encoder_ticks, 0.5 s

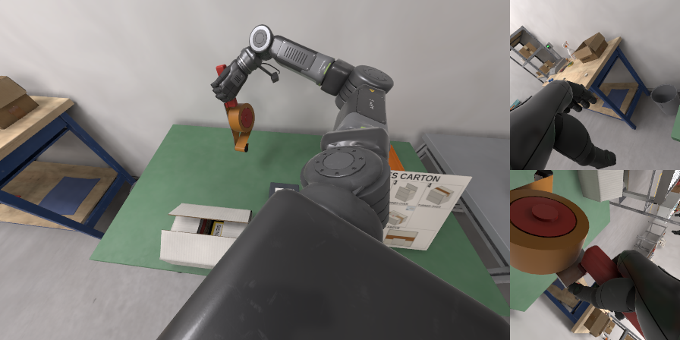R joints 60 81 -51 88 121 -65 -137, 500 -445 346, 84 5 -54, -29 88 -37, 0, tips 47 41 122, 20 32 86, 4 30 81, -9 25 78, -19 29 73. L joints 40 71 -20 123 61 -68 31, 466 316 382, 31 -6 -95, -93 17 -32, 80, tips 15 1 125, 21 -94 125, 4 -95 125, -12 -95 122, -28 -96 106. Torso joints 377. Base. Head -52 53. Camera 37 -60 680, 36 -47 -80, -79 -61 0
2736,2971,1466,3049,3419,1312,487,0,47,41,122,20,32,86,4,30,81,-9,25,78,-19,29,73,2500,2859,1824,3453,2740,1280,2405,80,15,1,125,21,-94,125,4,-95,125,-12,-95,122,-28,-96,106,377,0,0,2048,1452,2654

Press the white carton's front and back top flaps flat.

2832,2900,1483,3019,3272,1437,534,0,46,43,122,19,31,85,4,30,77,-9,25,75,-17,29,69,2497,2861,1825,3453,2740,1282,2406,80,15,1,124,21,-95,126,4,-95,125,-12,-95,122,-28,-96,106,377,0,0,2048,1452,2654
